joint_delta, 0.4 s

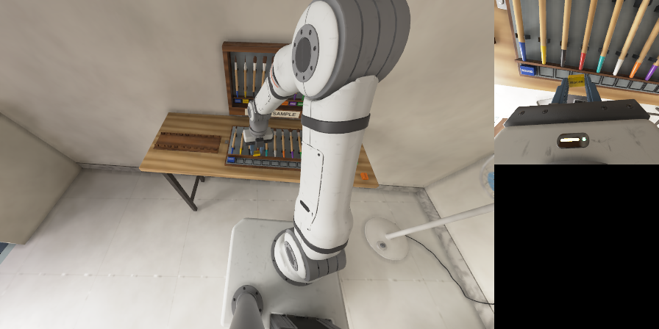R joints -20 21 123 0 37 6, 461 149 69, 0 0 -100, 24 -97 0, 31. Torso joints 448. Base. Camera -6 156 655, 55 4 -83, 8 -100 0

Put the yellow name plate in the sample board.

R407537470504494734470 B500500500
